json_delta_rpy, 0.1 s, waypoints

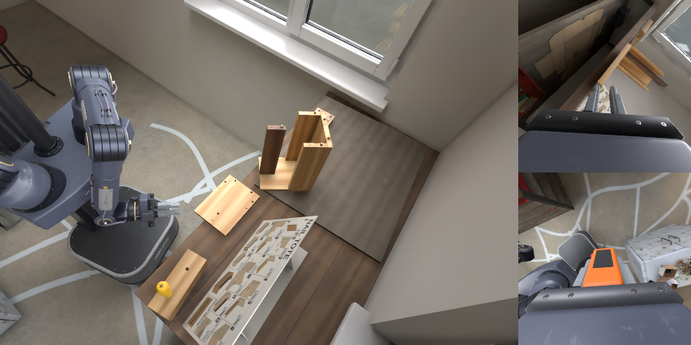R 102 -501 354, 0 0 -100, -50 -86 0, 42. L 446 15 23, 81 56 -18, -18 53 83, 18. Base. Camera 809 -298 970, -14 52 -84, 92 39 9

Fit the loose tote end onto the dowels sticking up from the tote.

{"right": {"position": {"x": -0.1, "y": 0.4, "z": 1.0}, "grip": 0.29}, "left": {"position": {"x": 17.7, "y": 20.4, "z": -12.0}, "rotation": {"roll": 26.6, "pitch": 8.1, "yaw": -3.8}, "grip": 0.31}, "base": {"forward": -0.3, "left": -0.4, "turn_left": 0.0}}
